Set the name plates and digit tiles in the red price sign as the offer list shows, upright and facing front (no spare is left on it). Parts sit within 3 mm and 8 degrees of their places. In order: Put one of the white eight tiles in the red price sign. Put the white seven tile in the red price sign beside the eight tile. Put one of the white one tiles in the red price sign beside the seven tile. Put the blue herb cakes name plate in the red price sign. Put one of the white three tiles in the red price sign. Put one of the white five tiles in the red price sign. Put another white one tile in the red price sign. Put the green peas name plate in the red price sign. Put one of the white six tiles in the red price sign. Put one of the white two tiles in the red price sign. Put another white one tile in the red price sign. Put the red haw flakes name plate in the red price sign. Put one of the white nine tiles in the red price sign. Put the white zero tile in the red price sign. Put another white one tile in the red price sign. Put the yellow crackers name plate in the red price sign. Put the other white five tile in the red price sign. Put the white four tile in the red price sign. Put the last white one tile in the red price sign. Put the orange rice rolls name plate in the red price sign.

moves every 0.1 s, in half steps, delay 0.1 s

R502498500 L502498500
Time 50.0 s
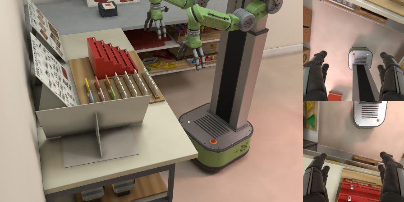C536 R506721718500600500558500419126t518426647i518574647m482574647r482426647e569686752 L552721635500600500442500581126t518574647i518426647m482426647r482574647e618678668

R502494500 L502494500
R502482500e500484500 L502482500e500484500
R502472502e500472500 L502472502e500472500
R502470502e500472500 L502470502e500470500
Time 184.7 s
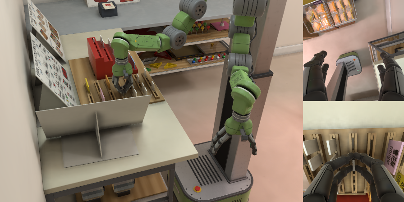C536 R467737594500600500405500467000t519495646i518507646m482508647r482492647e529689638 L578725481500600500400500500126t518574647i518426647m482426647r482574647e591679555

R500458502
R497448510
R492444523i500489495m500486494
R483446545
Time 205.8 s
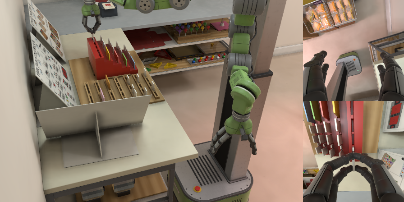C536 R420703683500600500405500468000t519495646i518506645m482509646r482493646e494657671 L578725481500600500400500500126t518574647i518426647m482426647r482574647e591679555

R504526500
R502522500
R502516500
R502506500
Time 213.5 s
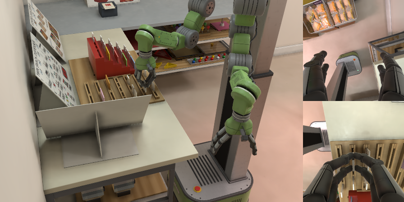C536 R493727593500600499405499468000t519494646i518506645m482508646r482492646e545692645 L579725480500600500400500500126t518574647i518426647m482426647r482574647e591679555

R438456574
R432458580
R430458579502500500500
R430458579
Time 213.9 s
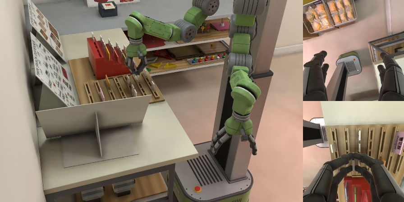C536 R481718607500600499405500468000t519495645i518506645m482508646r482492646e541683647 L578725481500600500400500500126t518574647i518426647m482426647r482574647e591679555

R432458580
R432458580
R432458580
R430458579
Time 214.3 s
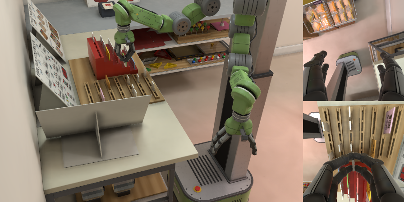C536 R468710621501600500405500468000t519495645i518506645m482508646r482492646e533675650 L578725481500600500400500500126t518574647i518426647m482426647r482574647e591679555

R430458579
R430460579
R430468581
R430476581
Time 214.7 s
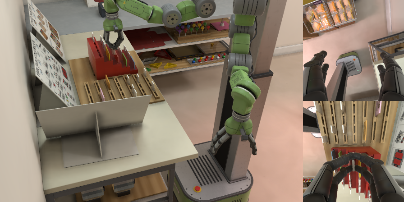C536 R452701639501600500405501468000t519495645i518506645m482508646r482492646e522666653 L578725481500600500400500500126t518574647i518426647m482426647r482574647e591679555

R427484583
R427490585
R430496581
R434500576
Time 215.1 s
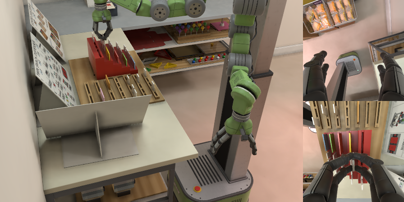C536 R437698656501600500405501468000t519495645i518506645m482508646r482492646e509661659 L578725481500600500400500500126t518574647i518426647m482426647r482574647e591679555

R446508561
R464518543
R484522522
R495520508
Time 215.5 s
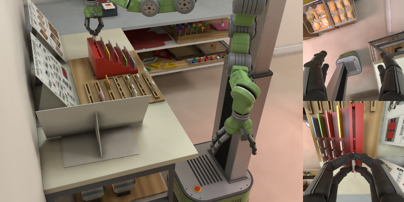C536 R425700669501600500405501468000t519495645i518506645m482508646r482492646e498658665 L578725481500600500400500500126t518574647i518426647m482426647r482574647e591679555

R502512500
R502506498
hold
hold
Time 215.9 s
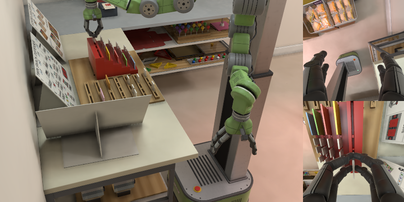C536 R424703670500600500405500468000t519495645i518506645m482508646r482492646e498660665 L578725481500600500400500500126t518574647i518426647m482426647r482574647e591679555

hold
hold
R504498500
R506498499
hold
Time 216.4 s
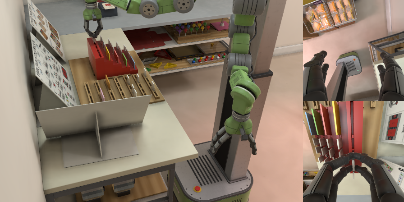C536 R424703670500600500405500468000t519495645i518506645m482508646r482492646e498661665 L578725481500600500400500500126t518574647i518426647m482426647r482574647e591679555

R502498498
R502498500
hold
hold
R502504502
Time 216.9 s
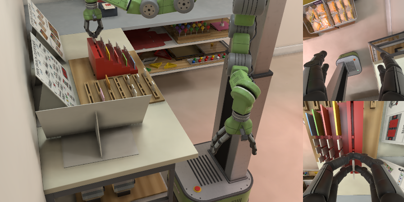C536 R424703670500600500405500468000t519495645i518506645m482508646r482492646e499661665 L578725481500600500400500500126t518574647i518426647m482426647r482574647e591679555

R502512502
R504520500
R502524500
R502524500
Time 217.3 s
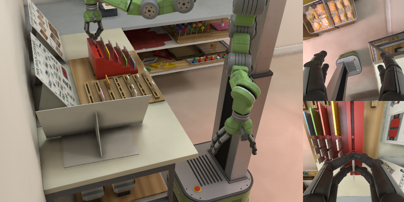C536 R424706670500600500405500468000t519495645i518506645m482508646r482492646e499662665 L578725481500600500400500500126t518574647i518426647m482426647r482574647e591679555

R502516500
R504508500
hold
hold
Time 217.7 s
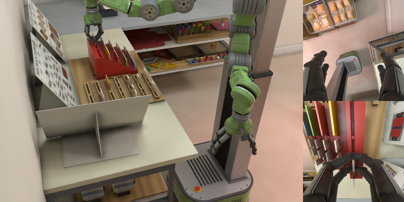C536 R424709670500600500405500468000t519495645i518506645m482508646r482492646e499664665 L578725481500600500400500500126t518574647i518426647m482426647r482574647e591679555

hold
Rt499504498i500492496m500490495r500510495
Rt499496500i500502500m500500499r500500499
Rt500490501i500509501m500507500r500493500
Rt500491501i500510501m500508500r500492500
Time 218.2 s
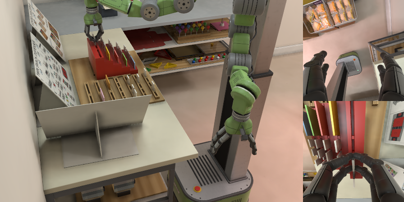C536 R424709670500600500405500468000t518493645i518506645m482509646r482491646e499664665 L578725481500600500400500500126t518574647i518426647m482426647r482574647e591679555

Rt500493501i500509501m500508501r500492501
Rm500504501r500496501
hold
R502496500
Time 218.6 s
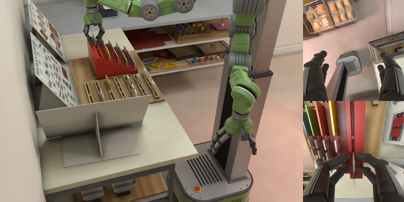C536 R424709670500600500405500468015t518484647i518515646m482516647r482484647e499664665 L578725481500600500400500500126t518574647i518426647m482426647r482574647e591679555

R502490500m500499500
R502478500
R506464497
R511456489
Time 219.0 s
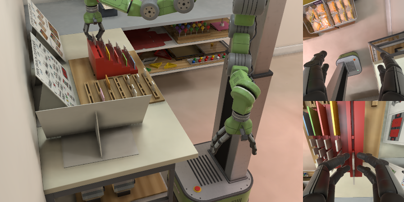C536 R424707670500600500405500468016t518484647i518516646m482516647r482483647e499663665 L578725481500600500400500500126t518574647i518426647m482426647r482574647e591679555

R525466468
R542486446
R558504423
R565516412
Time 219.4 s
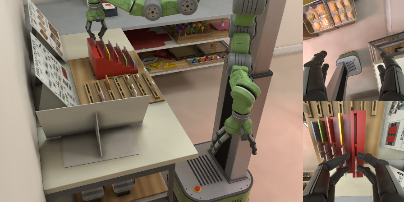C536 R430701662499600500405499468016t518484647i518516646m482516647r482483647e503663662 L578725481500600500400500500126t518574647i518426647m482426647r482574647e591679555

R570522405
R570522405
R570524405
R570526407
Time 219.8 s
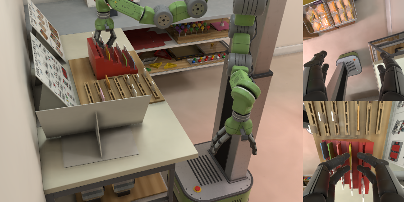C536 R444705643499600501405499468016t518484647i518516646m482516647r482483647e514669654 L578725481500600500400500500126t518574647i518426647m482426647r482574647e591679555

R568532406
R566536408
R565542410
R565544414
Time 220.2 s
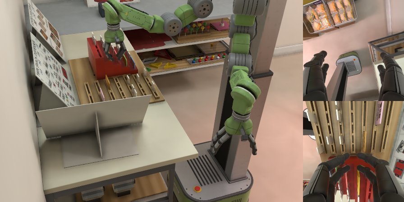C536 R457712623499600501405500468016t518484647i518516646m482516647r482483647e524676648 L578725481500600500400500500126t518574647i518426647m482426647r482574647e591679555

R565546412
R565546412
R565544414
R565544416
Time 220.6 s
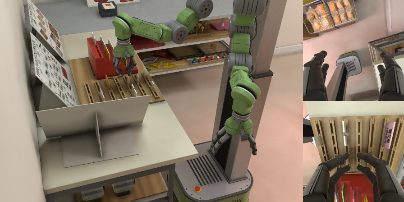C536 R470722605500600501405500468016t518484647i518516646m482516647r482483647e531684643 L578725481500600500400500500126t518574647i518426647m482426647r482574647e591679555

R558544421
R551546433
R535546455
R520542478
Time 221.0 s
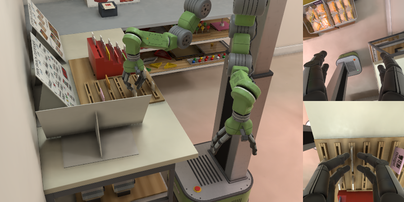C536 R481731589500600501405500468016t518484647i518516646m482516647r482483647e536689639 L579725480500600500400500500126t518574647i518426647m482426647r482574647e591679555

R507532495
R502522502
R500510502
hold
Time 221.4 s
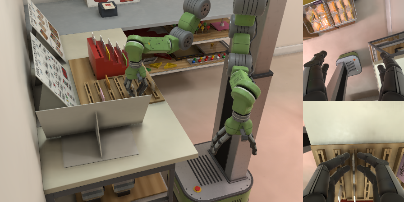C536 R483738587500600501405500468016t518484647i518516646m482516647r482483647e538691639 L578725481500600500400500500126t518574647i518426647m482426647r482574647e591679555

R502498502
hold
hold
hold
R500500504
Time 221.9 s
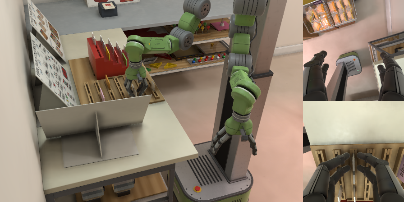C536 R483738587500600500405500468016t518484647i518516646m482516647r482483647e538691639 L579725480500600500400500500126t518574647i518426647m482426647r482574647e591679555

hold
R500498504
hold
hold
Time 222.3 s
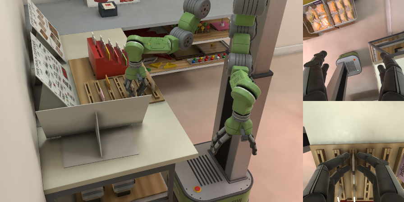C536 R483738587500600500405500468016t518484647i518516646m482516647r482483647e538691639 L578725481500600500400500500126t518574647i518426647m482426647r482574647e591679555

hold
Rt500505500i500496500m500495500r500506500
hold
Rt500505500i500496500m500494500r500506500
Rt500505500i500495500m500494500r500506500
Rt500505500m500494500r500506500
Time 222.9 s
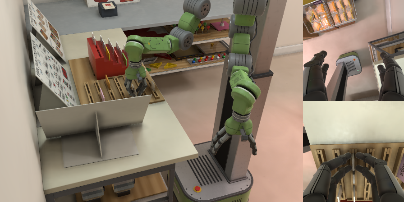C536 R483738587500600500405500468008t518489647i518513646m482512647r482489647e538691639 L578725481500600500400500500126t518574647i518426647m482426647r482574647e591679555

Rt500505500i500495500m500494500r500506500
Rt500504500i500495500m500499499r500501499
Rt500501500i500495500
Rt500503499i500497499m500493497r500507497
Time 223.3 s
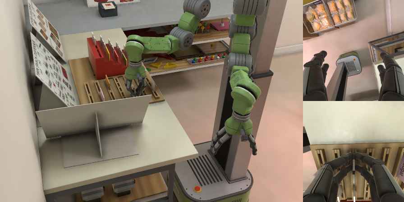C536 R483738587500600500405500468000t518493647i518508647m482509648r482491648e538691639 L579725481500600500400500500126t518574647i518426647m482426647r482574647e591679555

Rt500506497i500493496m500486495r500514495
Rt500509496i500490495m500484494r500517494
Ri500491495r500516493
R502494502r500515493
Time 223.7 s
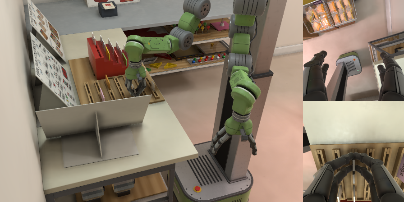C536 R483738587500600500405500468000t519495646i518506646m482508647r482492648e538691639 L578725481500600500400500500126t518574647i518426647m482426647r482574647e591679555

R502488502i500491495
R500474502t500507496i500490495m500484493r500515493
R500458502r500516493
R500444504i500489495
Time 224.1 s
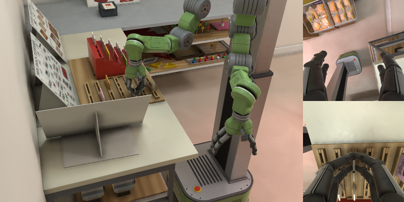C536 R483735587500600500405500468000t519495646i518507646m482508648r482492648e537691639 L578725481500600500400500500126t518574647i518426647m482426647r482574647e591679555

R499440506t500508496i500488495m500483492r500517492
R493440513t500509496i500486494m500481491r500519491
R481444530t500510495i500485493m500480490r500520490
R465450549
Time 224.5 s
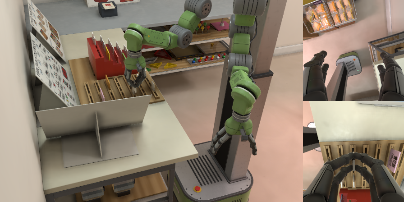C536 R482724588500600500405500468000t519495646i518507646m482508648r482493648e536687637 L579725481500600500400500500126t518574647i518426647m482426647r482574647e591679555

R451454567
R442456581
R439458584
R439458584
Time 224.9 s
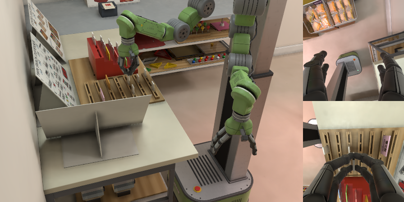C536 R472714601500600500405500468000t519495646i518506646m482508647r482493648e532679641 L578725481500600500400500500126t518574647i518426647m482426647r482574647e591679555

R439458584
R439458584
R439458584
R439462584
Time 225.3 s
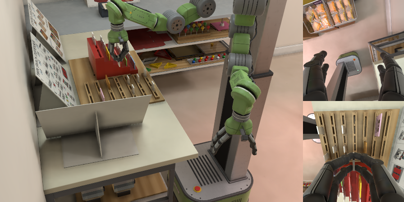C536 R460705618500600500405500468000t519495646i518506646m482508647r482493648e526671646 L578725481500600500400500500126t518574647i518426647m482426647r482574647e591679555

R437466586
R437478586
R437488588
R437498588
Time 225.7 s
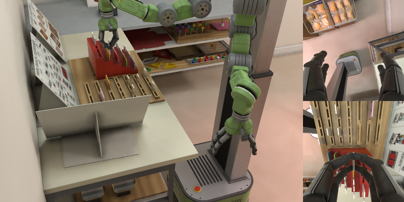C536 R447699635501600500405500468000t519495646i518506646m482508647r482493648e517664651 L578725481500600500400500500126t518574647i518426647m482426647r482574647e591679555

R435504588
R439510582
R448512573
R465512553
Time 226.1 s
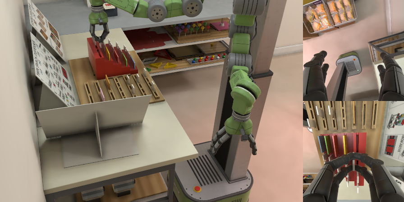C536 R433700653501600500405501468000t519495646i518506646m482508647r482493648e506662657 L578725481500600500400500500126t518574647i518426647m482426647r482574647e591679555

R479512530
R493508511
R500502502
hold
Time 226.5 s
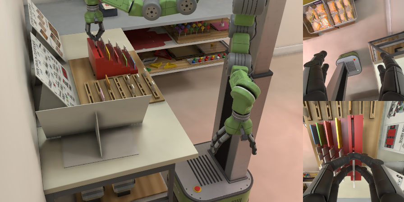C536 R427702661501600500405501468000t519495646i518506646m482508647r482493648e501662661 L578725481500600500400500500126t518574647i518426647m482426647r482574647e591679555

hold
hold
hold
hold
R504500500
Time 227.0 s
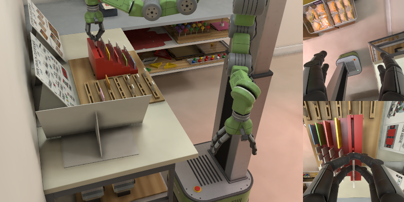C536 R427703660500600500405500468000t519495646i518506646m482508647r482493648e501662661 L578725481500600500400500500126t518574647i518426647m482426647r482574647e591679555

hold
hold
hold
R502504500502498502500
R504510500504498502500
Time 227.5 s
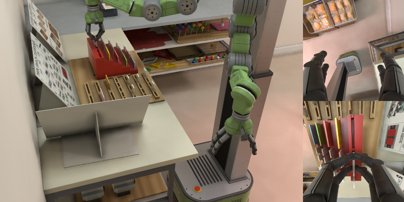C536 R428703660500600500405500468000t519495646i518506646m482508647r482493648e502662661 L578725481500600500400500500126t518574647i518426647m482426647r482574647e591679555

R504520498504500502500
R502524500
R502522500
R502516500
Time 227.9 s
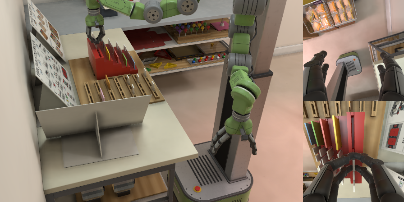C536 R428707660499600502405499467000t519495646i518506646m482508647r482493648e503665660 L578725481500600500400500500126t518574647i518426647m482426647r482574647e591679555

R502508502
hold
hold
hold
Rt500508496i500488494m500483492r500517492
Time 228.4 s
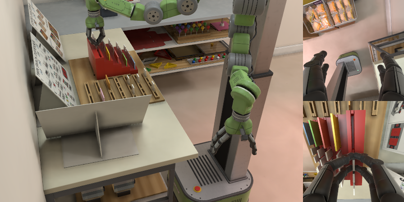C536 R428709660499600502405499467000t519495646i518506646m482508647r482493648e503667660 L578725481500600500400500500126t518574647i518426647m482426647r482574647e591679555

Rt500501498i500496497m500492495r500507495
Rt500492500i500506500m500504498r500496498
Rt500489500i500510501m500508499r500492499
Rt500489501i500511502m500509500r500491500
Rt500495501
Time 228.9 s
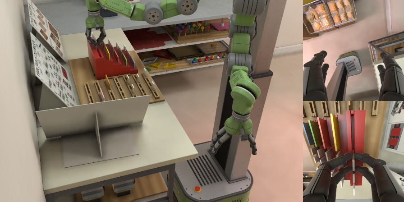C536 R428709660499600502406499467005t519489646i518510645m482511646r482489646e503667660 L578725481500600500400500500126t518574647i518426647m482426647r482574647e591679555

Ri500503500m500502500r500497500
hold
R502494500m500499500r500501500
R502486500
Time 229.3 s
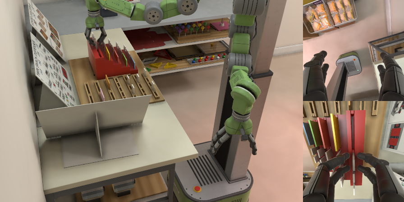C536 R428709660499600502406499467016t519484647i518516646m482517646r482483646e503667660 L578725481500600500400500500126t518574647i518426647m482426647r482574647e591679555

R505476494i500499500
R510468485
R518470464
R528482441
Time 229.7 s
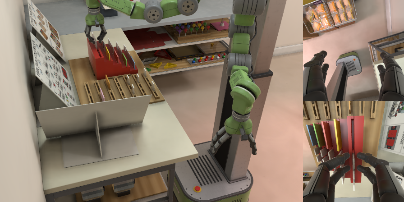C536 R428704658498600502406499467016t519484647i518516646m482516646r482484646e503665659 L578725481500600500400500500126t518574647i518426647m482426647r482574647e591679555

R534498419498500498500e524498466 Le500502500
R539512407
R540524404
R540534405
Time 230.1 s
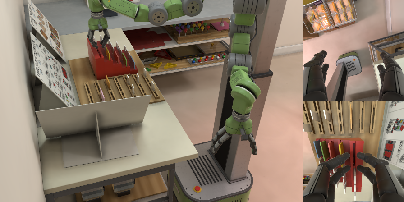C536 R435704641499600502406500467015t519484647i518516646m482516646r482484646e508665653 L578725481500600500400500500126t518574647i518426647m482426647r482574647e591679555

R537542413498500500500
R534556423496500498500
R529570435
R526582444
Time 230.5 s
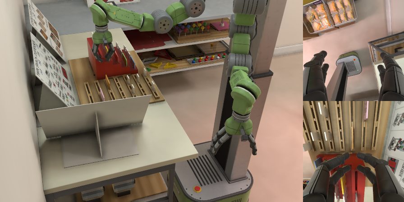C536 R442715623500600501405500467015t519484647i518516646m482516646r482484646e513672646 L578725481500600500400500500126t518574647i518426647m482426647r482574647e591679555

R523584454
R516578465
R510566479
R507554493
